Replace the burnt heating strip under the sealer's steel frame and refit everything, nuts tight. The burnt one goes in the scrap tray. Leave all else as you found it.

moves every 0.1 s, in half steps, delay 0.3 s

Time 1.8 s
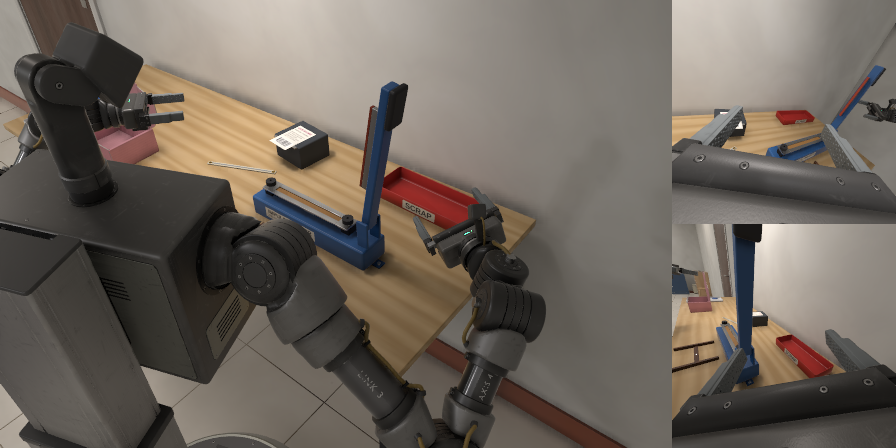C540 R541666457476507597591468525110e529698349 L399653546597507523524490403110e299688497

hold
B499500495
B497500483
B494500466
R503500495 L504498497 B492500450
B490501438
B488501430
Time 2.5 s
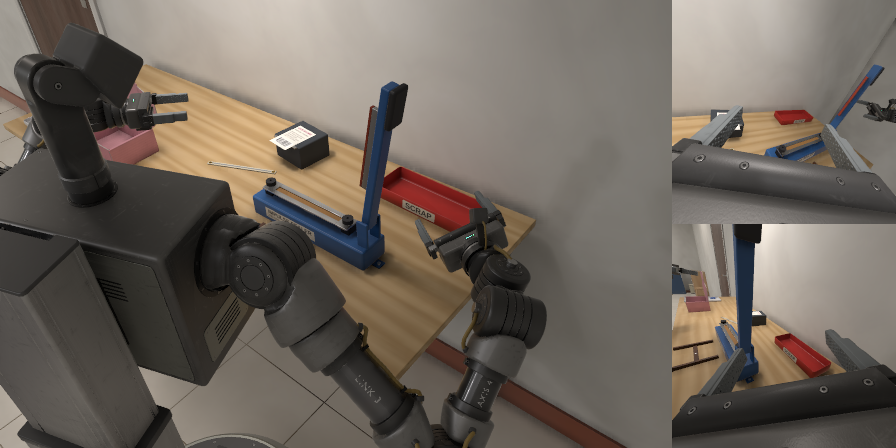C540 R543666453479507597592468523110e528698346 L403653546598507520521490403110e300688498

R499500497 L503500499 B487501428
B488501430
B489501437
B491501446
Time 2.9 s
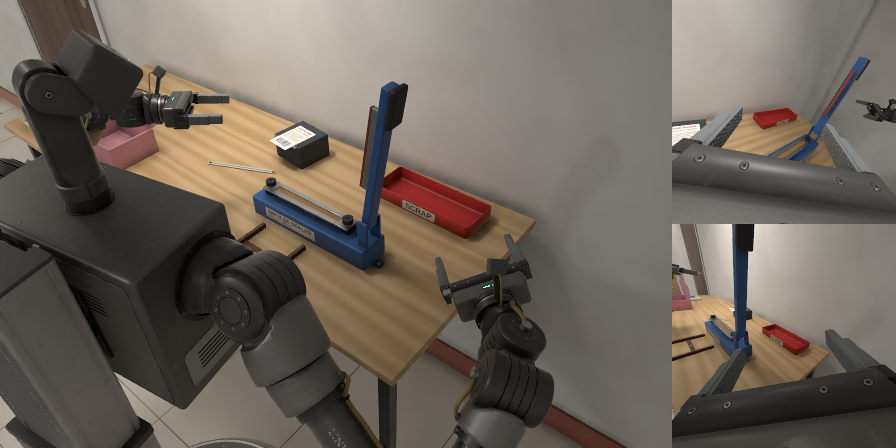C540 R549666422497507600595468506110e516698323 L429653539600507502503490401110e317688510

L497500501 B493500461
R500498504 L496500503 B496500478
hold
R499500506 L495502504
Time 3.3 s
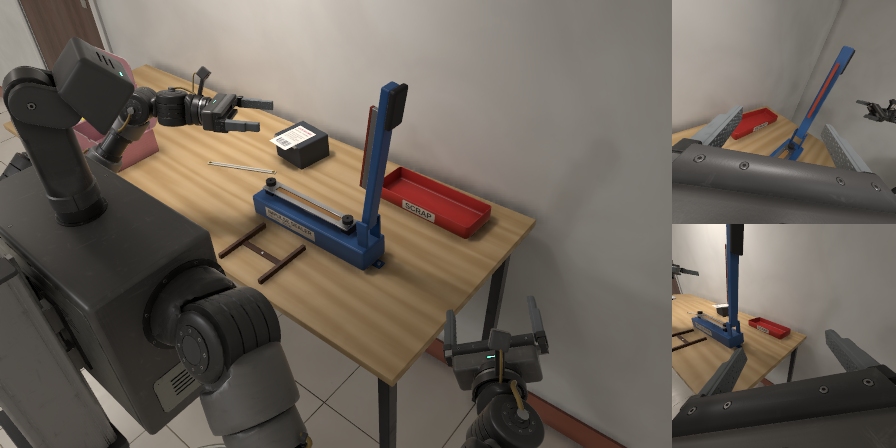C540 R550666392514507599594468489110e498698298 L452653528599507485486490402110e339688520

hold
hold
L501498498
hold
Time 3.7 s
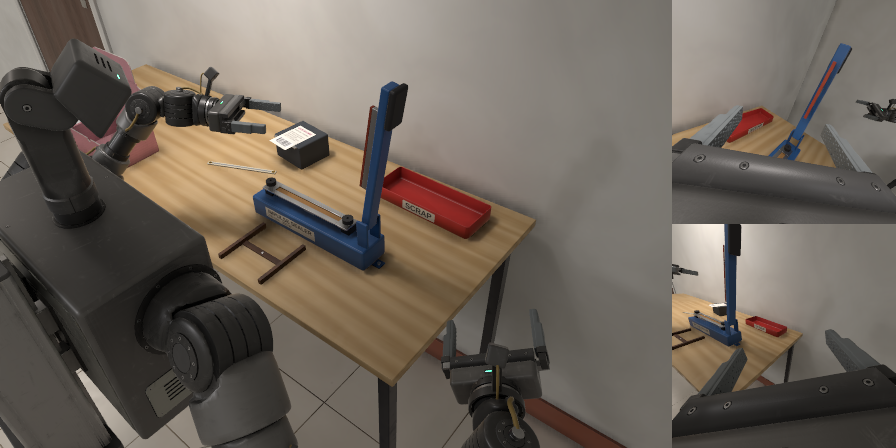C540 R549666388516507598594468487110e494698294 L455653526598507482483490402110e343688522

hold
hold
hold
L496514503502498508460
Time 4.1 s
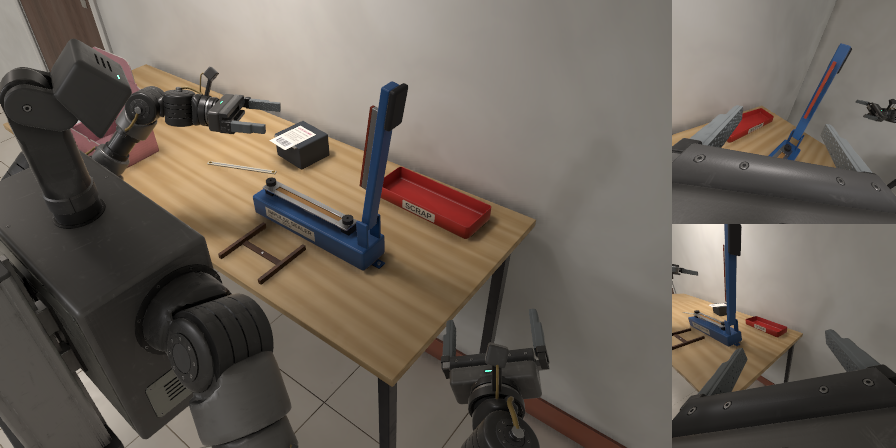C540 R549666388516507598594468487110e494698294 L455653526598507482483490402110e342688522

L492532510504498518460
L487556516505496532460
L481576522507494545460
L477592526509492553467
L473598528509492558500e498434533
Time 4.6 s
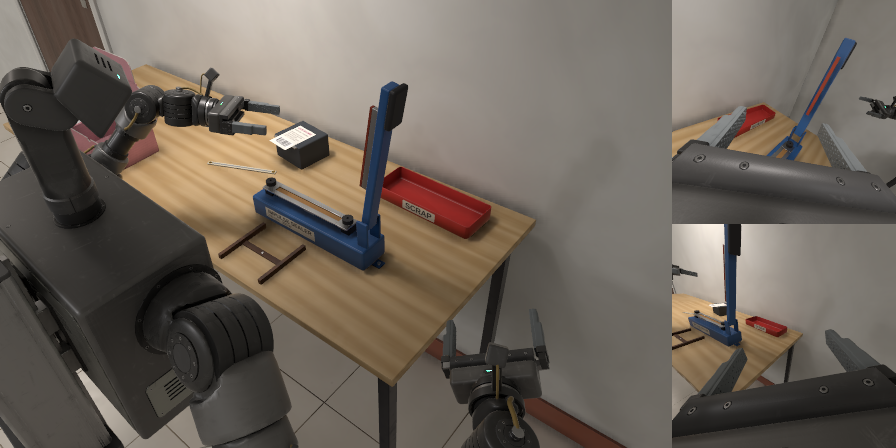C540 R549666388516507598594468487110e494698294 L454654527598510483484491402100e342686522

L471600527510492560500e506426535
L470598529510492560500e512420536
L468592528512492557500e521426532
L469584526509492553500e528436527
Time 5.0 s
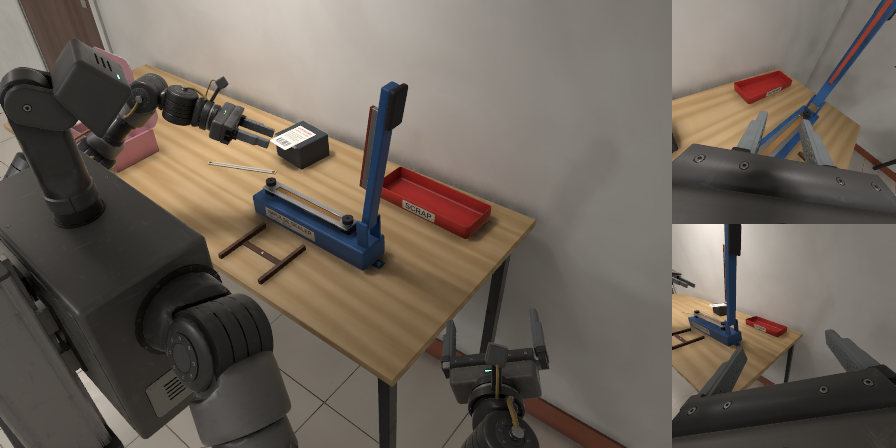C540 R549666388516507598594468487110e494698294 L450672531590543489491492401046e340676527

L475566520508494543500e530450521
L482548515506496531500e524460515
L489528508504498518500e513472510
L495512504e506482506
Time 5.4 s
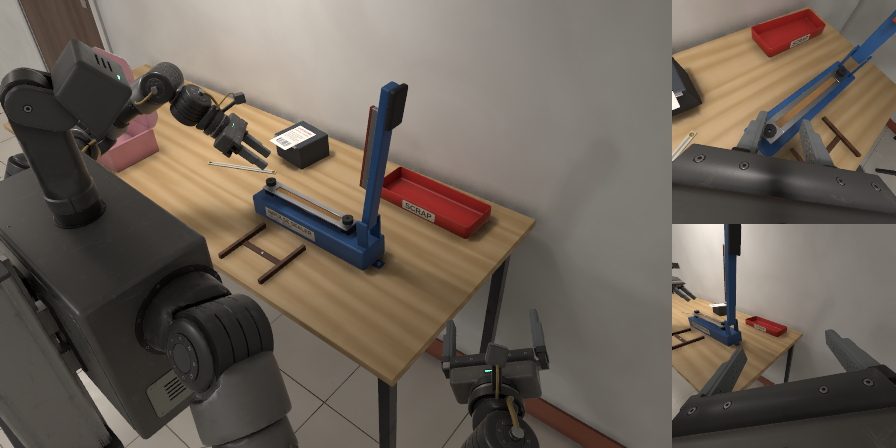C540 R549666388516507598594468487110e494698294 L445689537568573497499497400046e343663533

L497504501501500503500e501488503
Le502496501
hold
hold
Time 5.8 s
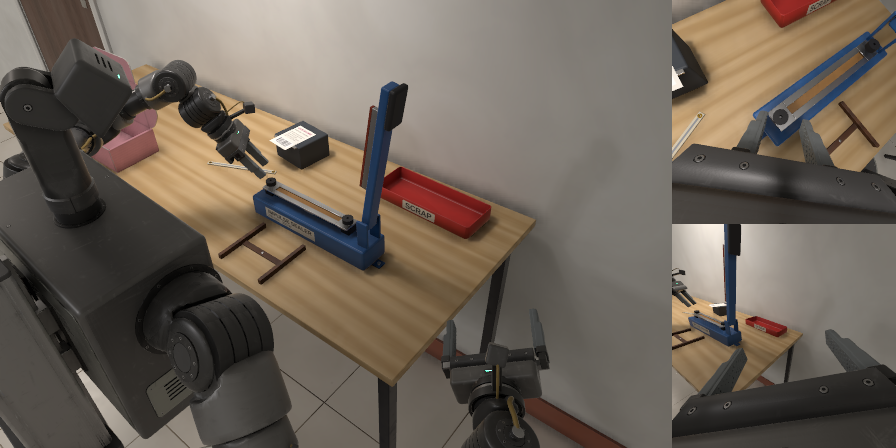C540 R549666388516507598594468487110e494698294 L442696539557582500501500400046e346656536

L509518500e504502500
L515536502e503506499
L520548502e510512499
L517546503e508516498
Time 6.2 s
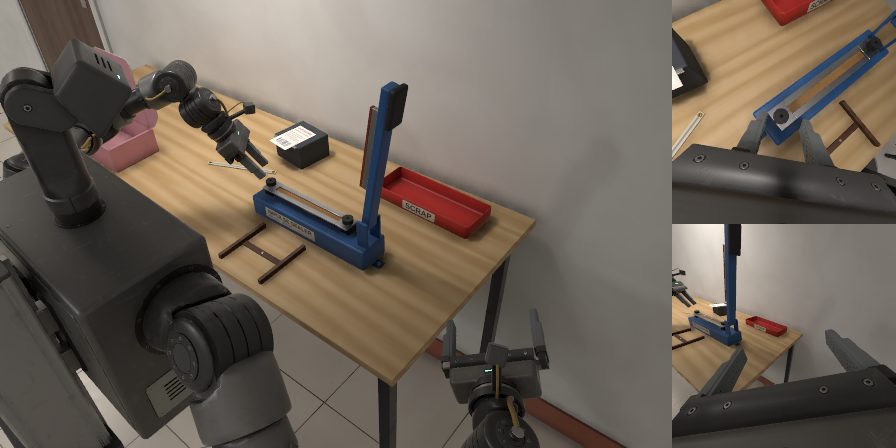C540 R549666388516507598594468487110e494698294 L442696539556583501501500400046e346656536

L513534501
L506520501
hold
hold
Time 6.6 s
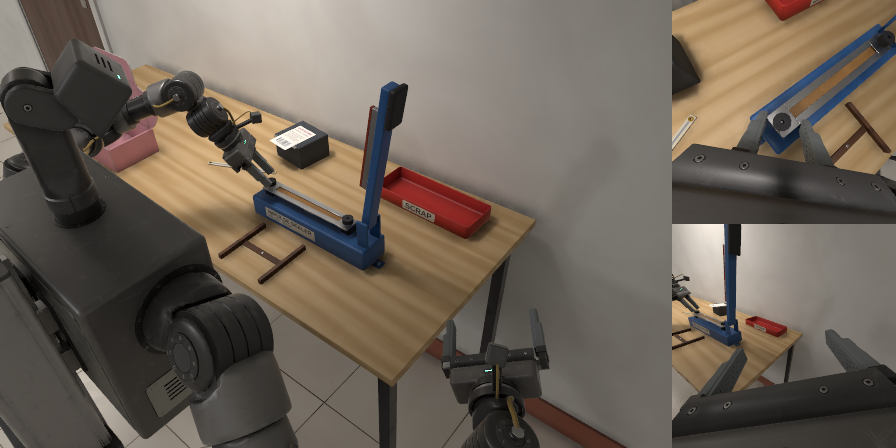C540 R549666388516507598594468487110e494698294 L445704539556583500500500400046e347658536

hold
L500498500500500500460
L500500500500500500460
L500500500500500500460
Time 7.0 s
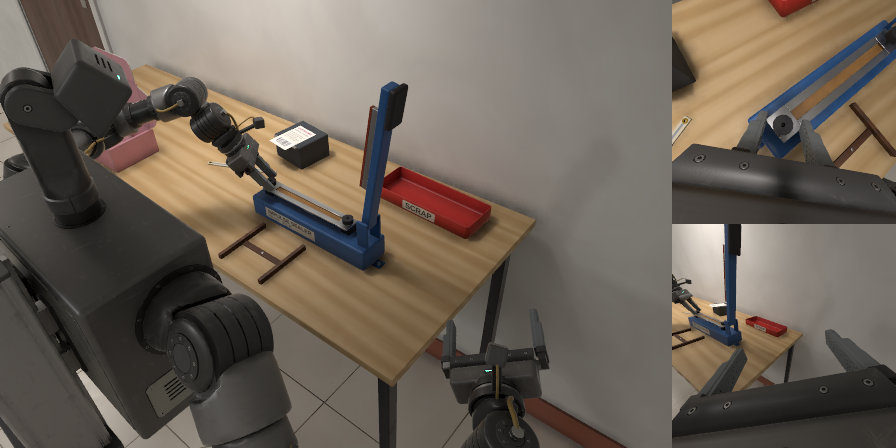C540 R549666388516507598594468487110e494698294 L446707539556583501501500400046e348659535

L500500500500500500471
L499500497
hold
L499500497500492500500
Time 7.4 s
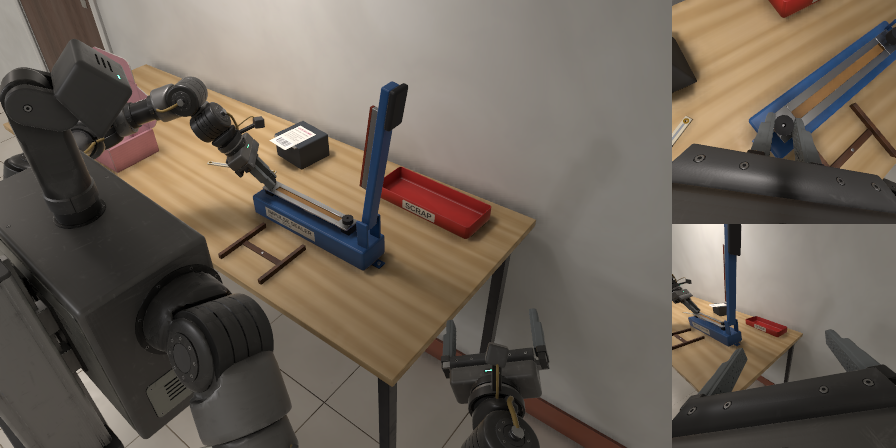C540 R549666388516507598594468487110e494698294 L446706540556583501501500400025e348659535

L498500499500478500500
L500500500500464500500
L500500500500458500500
L500500500500456500500e513490505
L500500500500456500500e520474509
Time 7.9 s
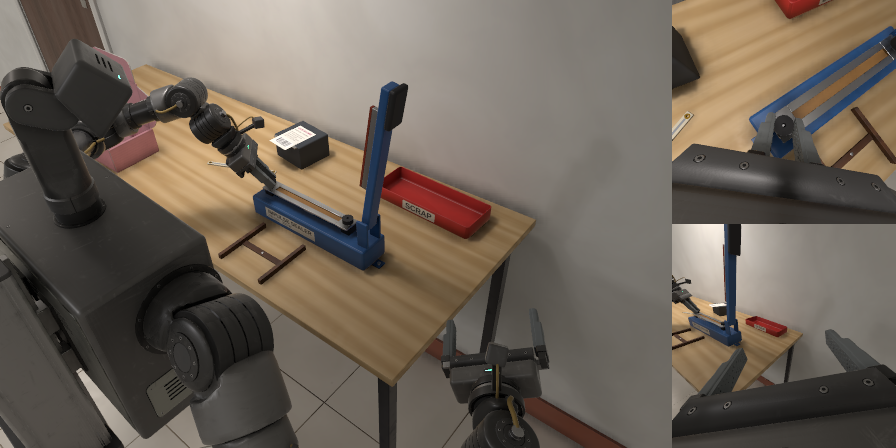C540 R549666388516507598594468487110e494698294 L446706540556583506509500400025e348659535

L498500499497458501500e526468510
L498500499497458501500e533466511
L498500499497458501500e543466510
L498500499499458502500e549466511
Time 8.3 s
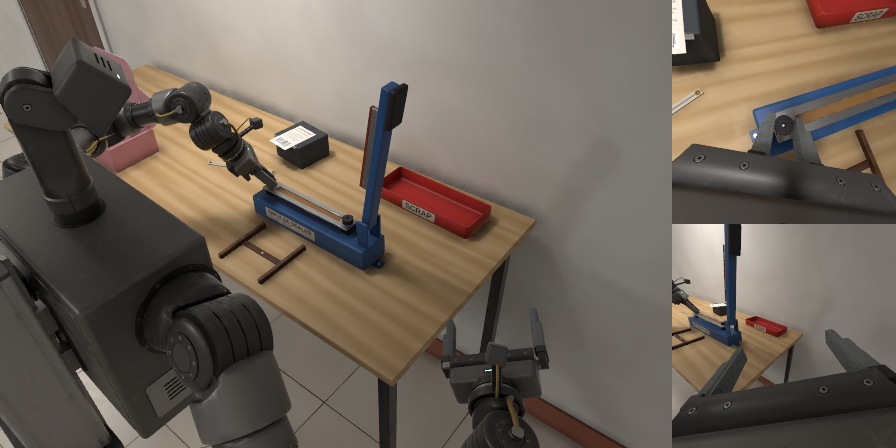C540 R549666388516507598594468487110e494698294 L446706540553582519534500406025e350658536

L498500499500466500500e544470506
L498500499500480500500
hold
hold
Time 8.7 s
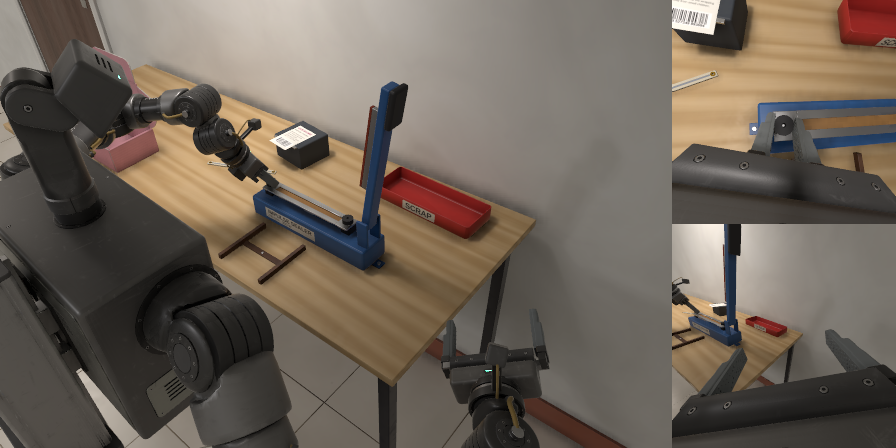C540 R549666388516507598594468487110e494698294 L446706540546583533558500418025e357652538

hold
L498506499500500500510
L498510499500500500505e497492501
Le497496501
L498510499499500502500
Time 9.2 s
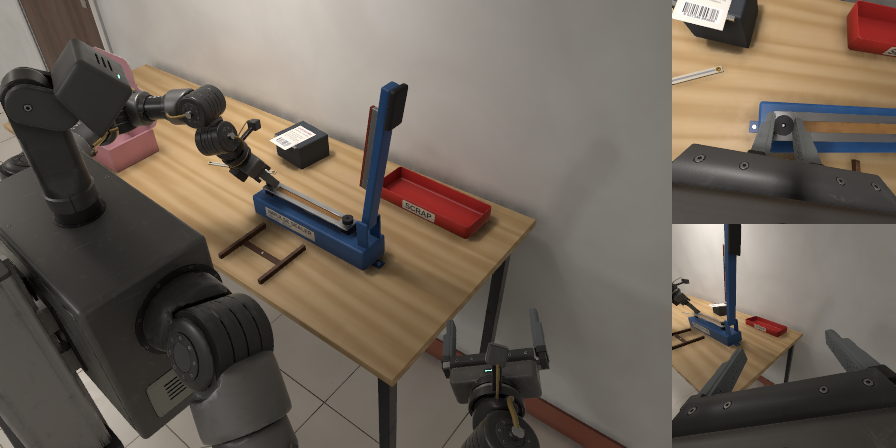C540 R549666388516507598594468487110e494698294 L446706540543582537565500424025e361649538

hold
hold
hold
hold
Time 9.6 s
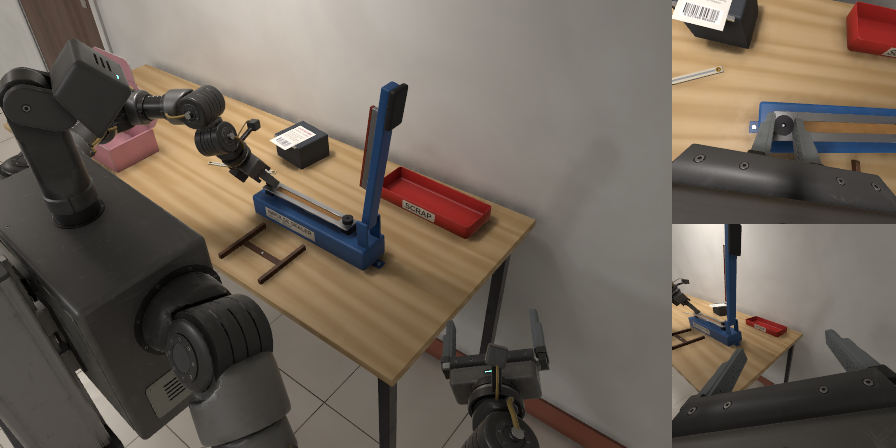C540 R549666388516507598594468487110e494698294 L446706540543582537565500424025e360648538

hold
L501502514e497488501
L505498523e495474504
L522496514e519470503
L530496496e537464504
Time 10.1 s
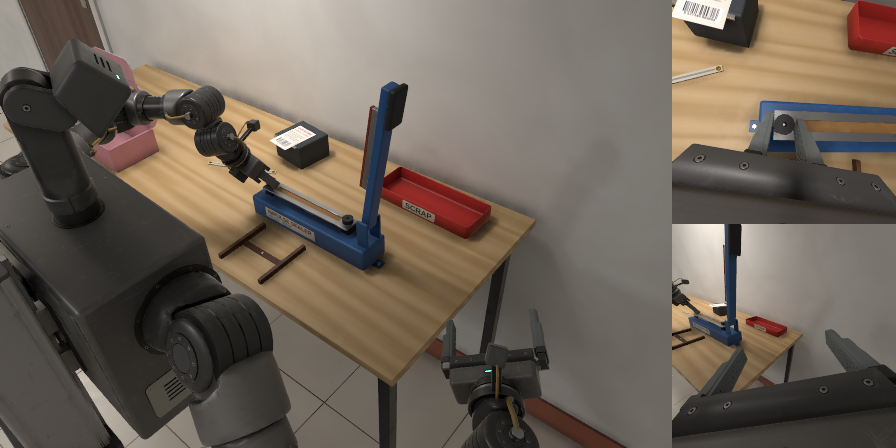C540 R549666388516507598594468487110e494698294 L445707540543582537565500424029e360648538

L504496468e523460504
L469498453e495452504
L453498465e467464502
L463498500e455480498
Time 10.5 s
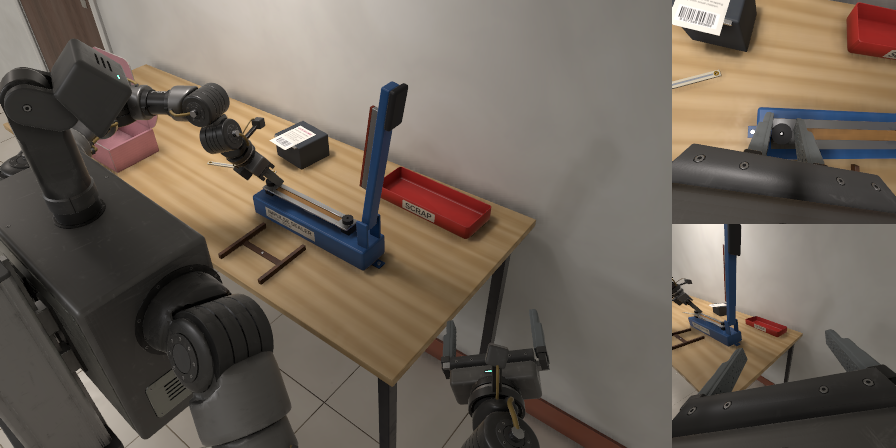C540 R549666388516507598594468487110e494698294 L449706542543583536565500424031e363643539

R502500497 L503498536e478494502
L538502551
L550502534
L536502497
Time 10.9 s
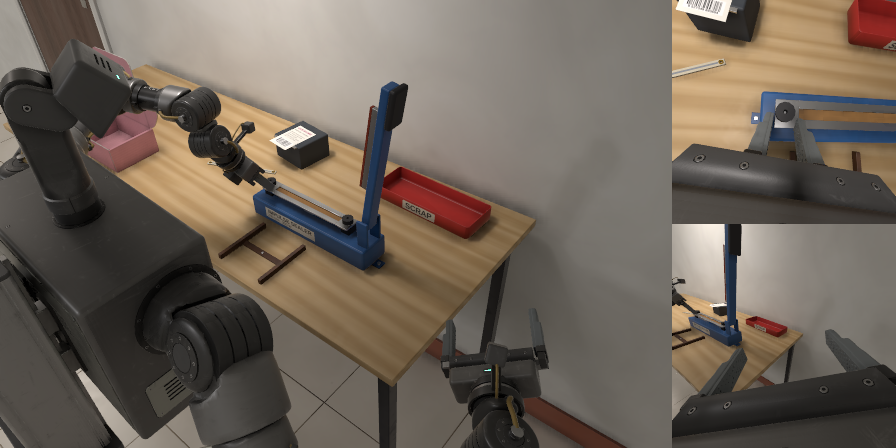C540 R549666388516507598594468487110e494698294 L442706538543582537565501424030e359637539

R500500504 L496502461
L462498449
R498498495 L451498464
L465498501
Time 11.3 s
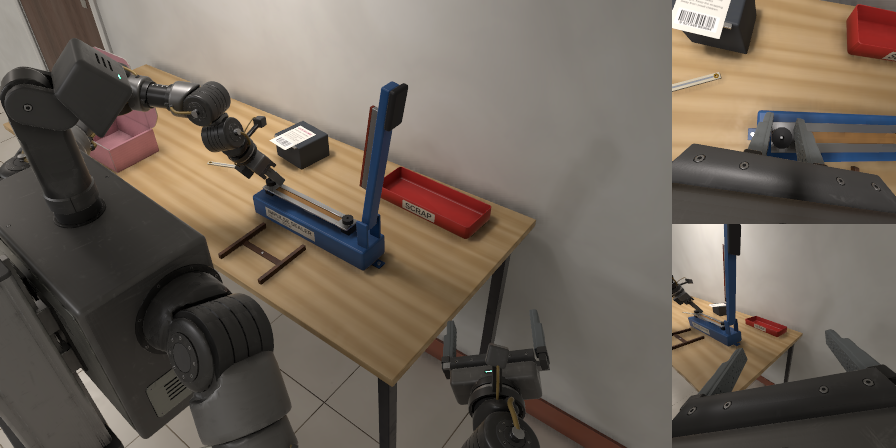C540 R549667388517507598594468487110e494698294 L449706542543583536564500424030e364637539

L505498537
L538500551
L550502534
L535502499
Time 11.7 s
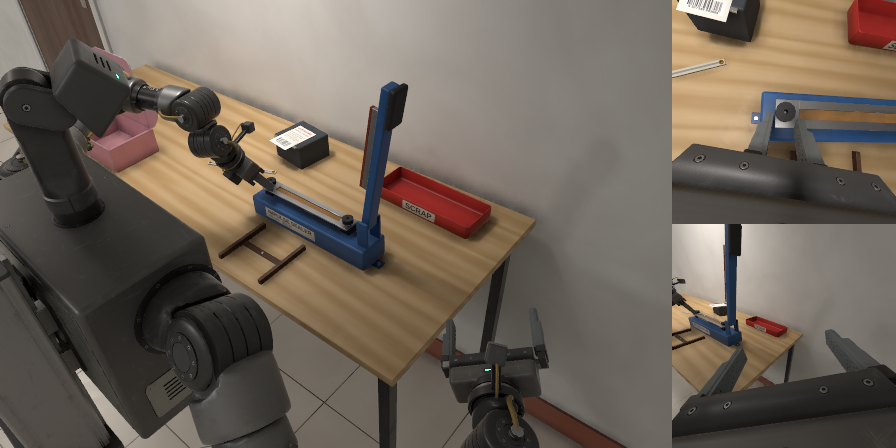C540 R549666388516507598594468487110e494698294 L442706538543582537565501424030e359637539

R498500503 L496500461e520490497
L460496448
L451496464
R501500494 L465496501
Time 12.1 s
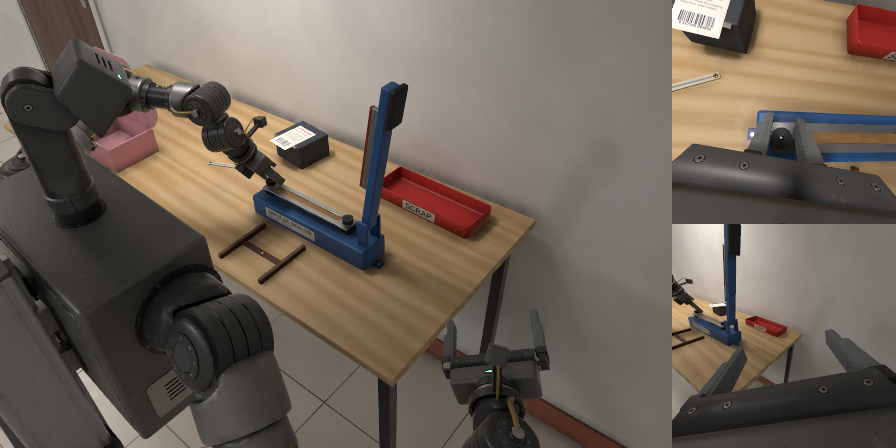C540 R549666388517507598594468487110e494698294 L449707542543583536565500424030e364638539

R503500495 L506498538
L540502552
R500500504 L550502534
L536502497
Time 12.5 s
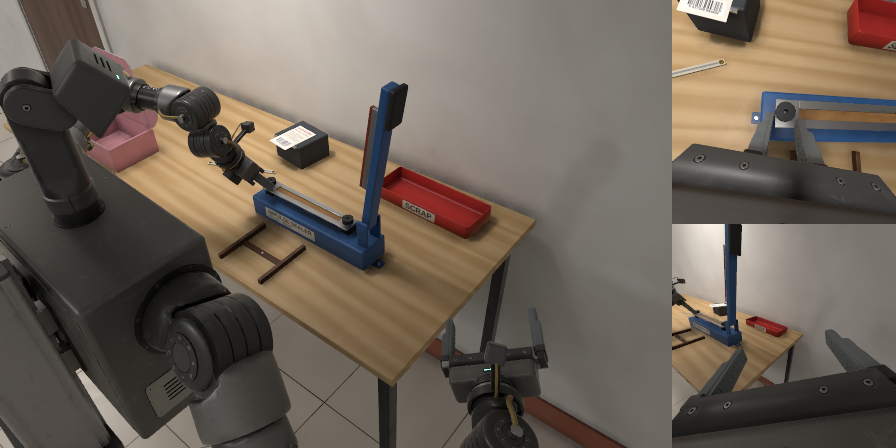C540 R549666388516507598594468487110e494698294 L442706538543582537565501424030e359636539

L496500461
L460498448
L450498463
L465498501e457494499
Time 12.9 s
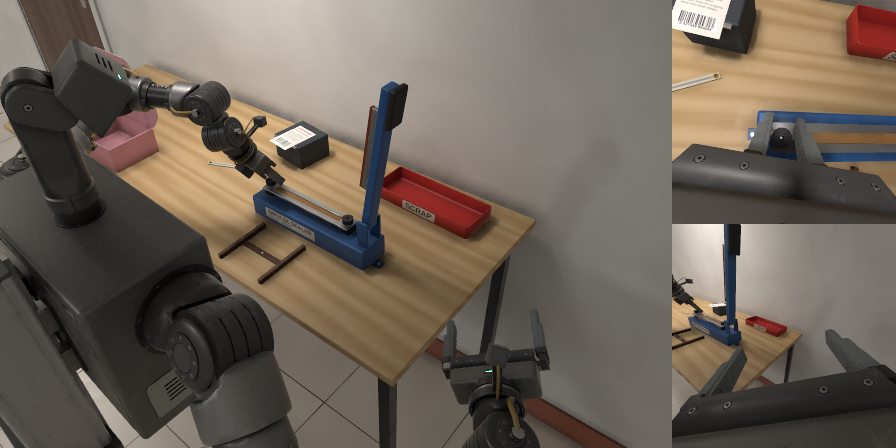C540 R549666388516507598594468487110e494698294 L449706542543583536565500424030e364637539

R502500497 L506498538e482500499
L540500552e515500502
R500500504 L551500533
L534502496
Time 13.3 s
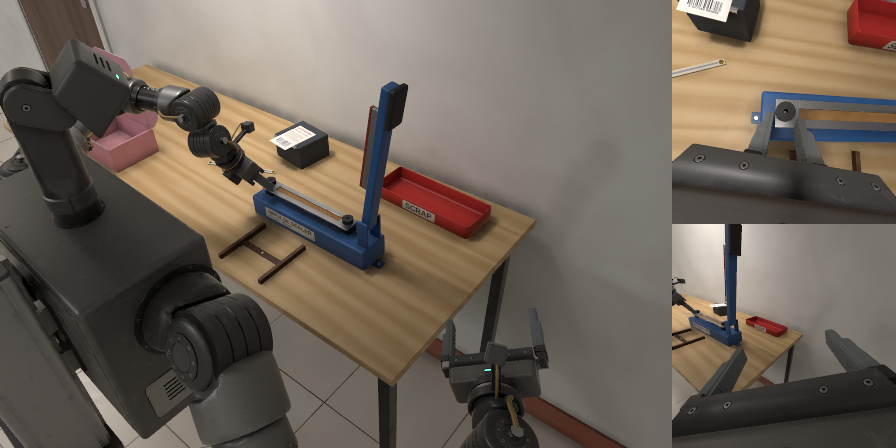C540 R549666388516507598594468487110e494698294 L442706537543582537565500424030e359637539

L495500460
L459498450
L450498463
L463498500
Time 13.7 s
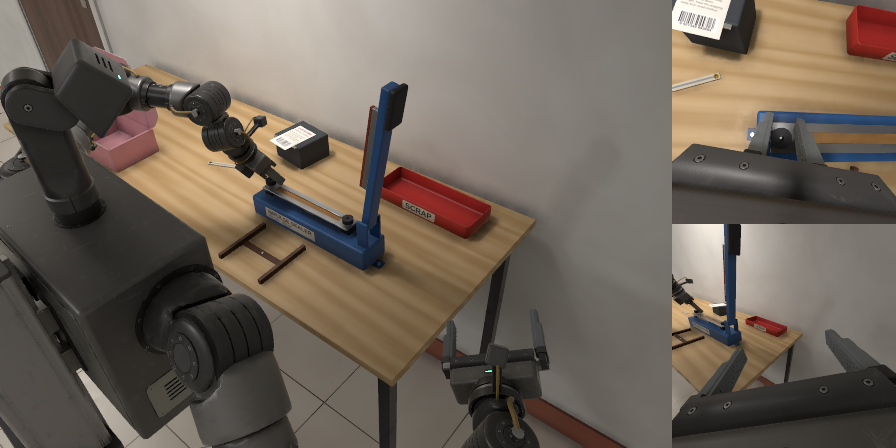C540 R549666388516507598594468487110e494698294 L450706542543583536565500424030e364637539

R502502497 L505500537
L540502552
R500500504 L550502534
L536502497
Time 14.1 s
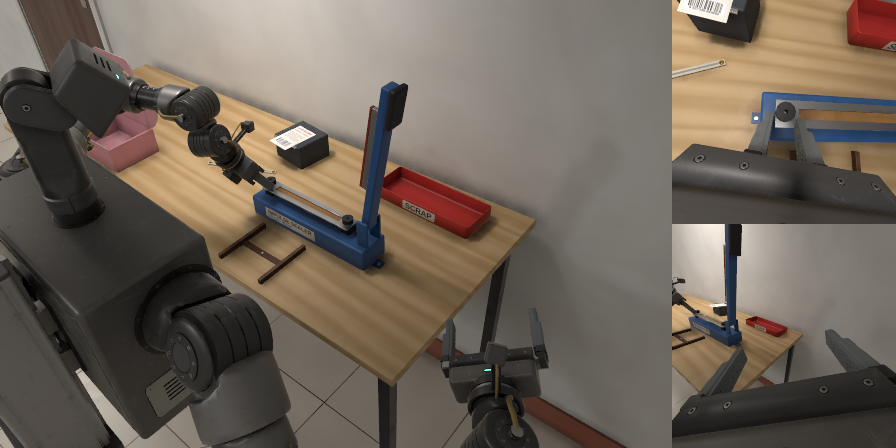C540 R549666388516507598594468487110e494698294 L442706538543582537565501424030e359637539

R500498504 L495502460
L460498448e489486499
R498500495 L451498464e465490501
L467496502
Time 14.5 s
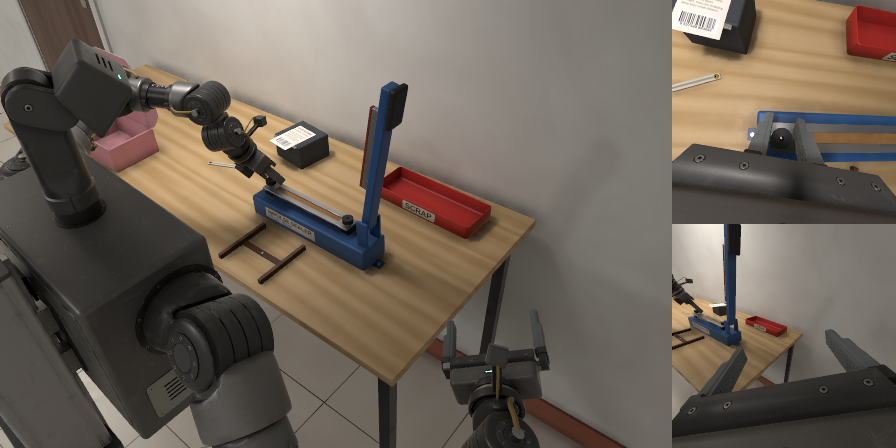C540 R549666388517507598594468487110e494698294 L449706543543583536565500424030e364638539

R502502497 L505500540
L539502554
R500500504 L549504532
L534502496
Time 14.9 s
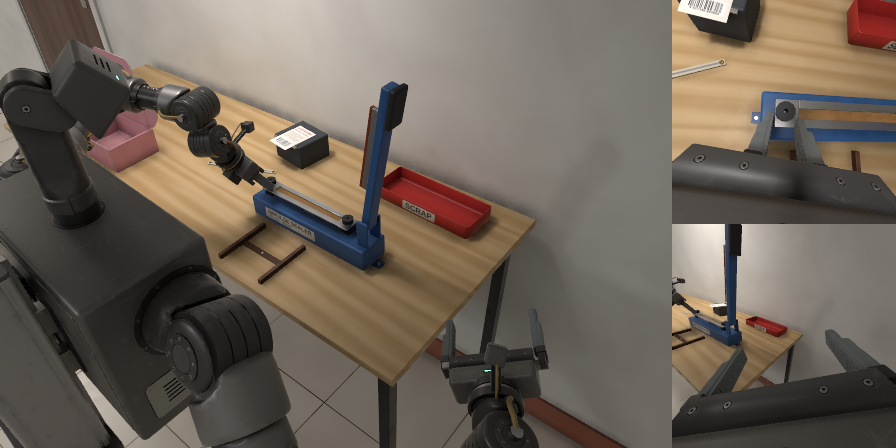C540 R549666388516507598594468487110e494698294 L442706537543582537565501424030e359636539

R498498503 L495500460
L459498450
L450500466
L467498502
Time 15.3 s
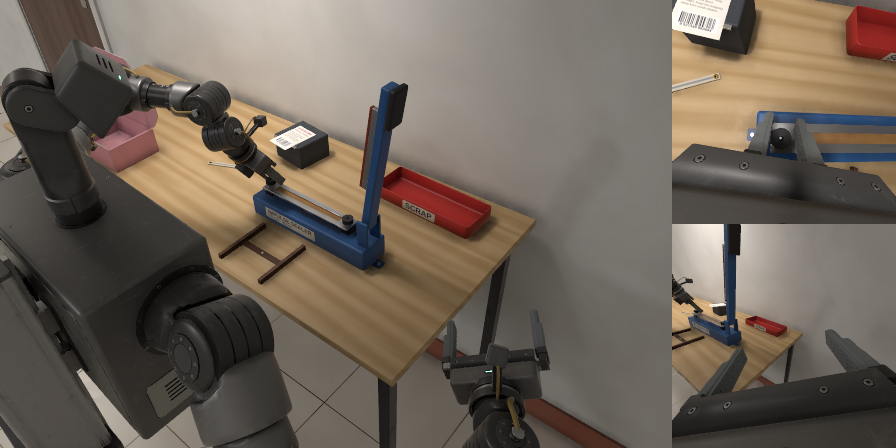C540 R549667388517507598594468487110e494698294 L449706543543583536565500424030e364637539

R503502495 L505500540
L540502552
R500500504 L548502533
L534502496
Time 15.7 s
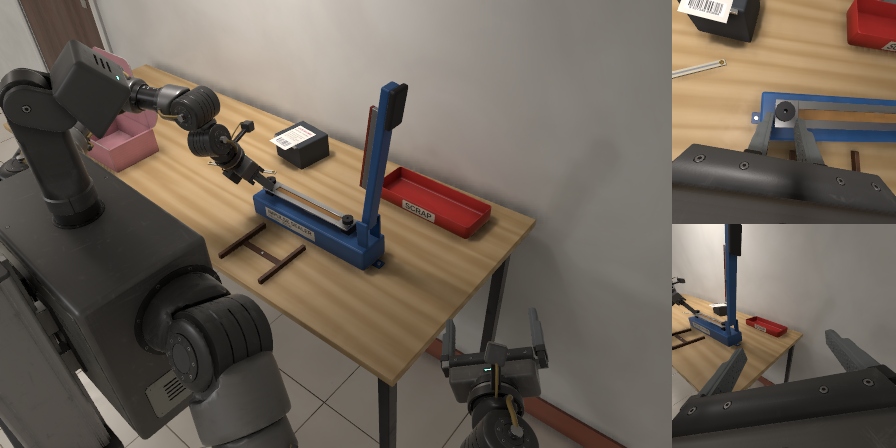C540 R549666388516507598594468487110e494698294 L442705538543582537565500424030e359637539

L493500459e517490503
L459498450e487488499
R498500495 L449500465
L468498500
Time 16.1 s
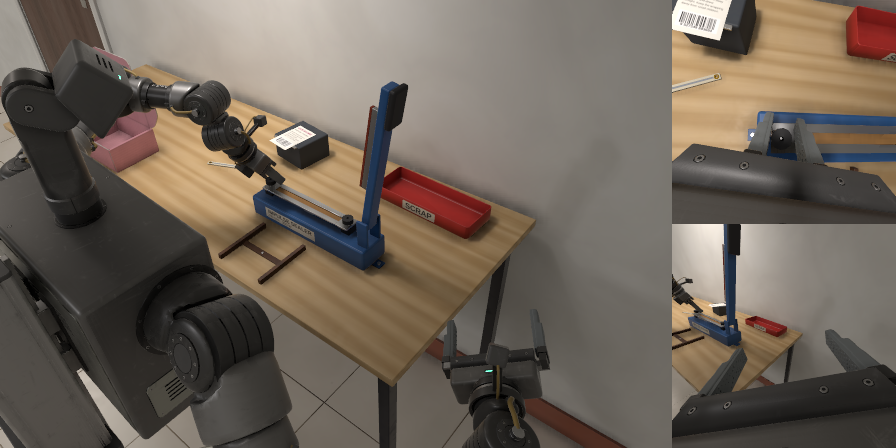C540 R549667388517507598594468487110e494698294 L449706543543583536565500424030e363638539

L509500537
L541502550
L546502532
L530502499
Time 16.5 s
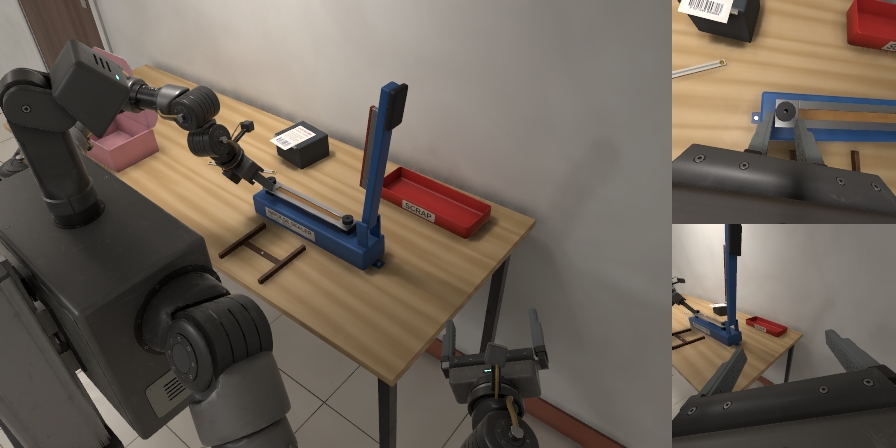C540 R549666388516507598594468487110e494698294 L442705538543582537565501424030e359637539

R499498502 L491500463
L461498451
L452500467
L470498497
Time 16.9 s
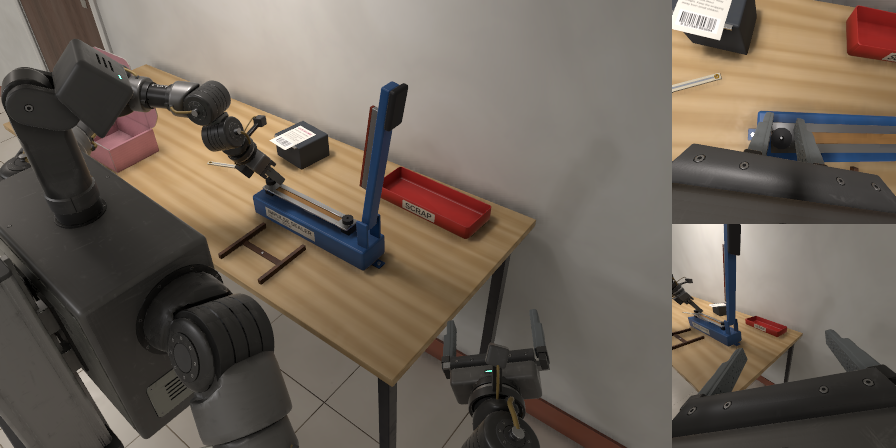C540 R549667388516507598594468487110e494698294 L449706543543583536565500424030e363638539

L497498521
L518500526
L523500517
R500500500 L515502506
